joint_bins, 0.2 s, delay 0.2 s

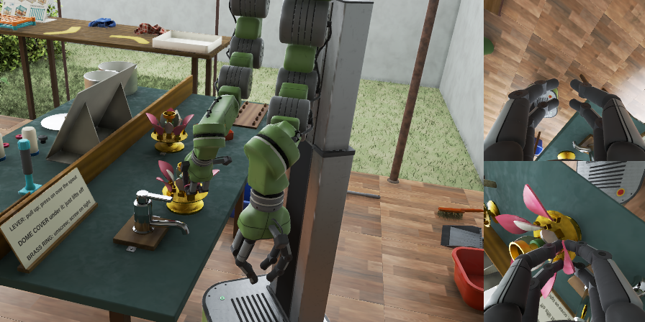R joints -60 4 55 27 102 147 83, 326 87 108, 3 -52 -85, -7 85 -52, 0, tips 19 -7 146, 18 6 146, -18 6 146, -18 -7 146. L joints 60 2 69 36 131 134 -111, 321 615 208, 0 0 -100, 100 -3 0, 17, tips 18 16 146, 18 -16 146, -18 -16 147, -18 16 146. Torso joints 818. Base. Camera 620 1291 796, -31 -85 -43, -95 32 6

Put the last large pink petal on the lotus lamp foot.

126 134 123 124 125 128 130 0 128 117 134 129 143 137 129 145 139 129 111 138 128 128 128 128 128 128 128 33 128 128 128 128 128 128 128 128 128 128 128 128 128 128 128 128
